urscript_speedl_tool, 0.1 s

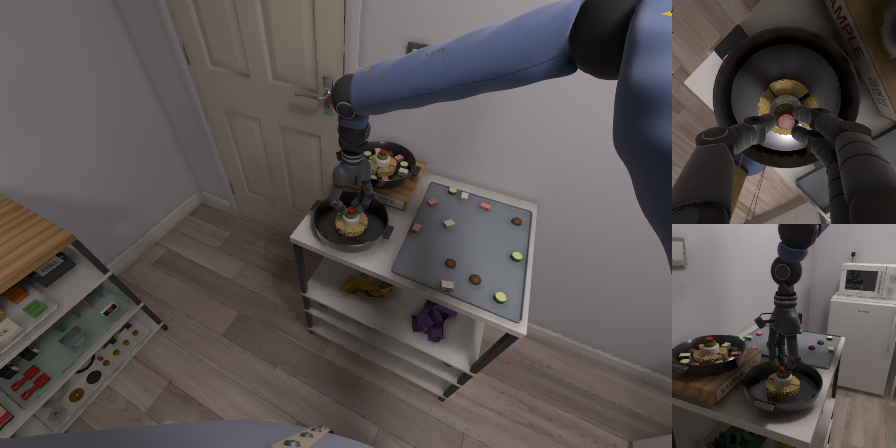R 42 649 648, 0 100 0, 93 0 37, 20, tips 0 -22 177, 15 21 178, -15 21 178. Camera 740, 0 75 67, 100 0 0

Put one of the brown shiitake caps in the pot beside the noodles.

speedl(in_tool([0.000, 0.000, 0.000, 0.00, 0.00, 0.00]), a=5)
rq_move(211)
set_thumb([0.000, 0.000, 0.000])
set_index([0.000, 0.012, 0.000])
set_middle([0.000, 0.000, 0.000])
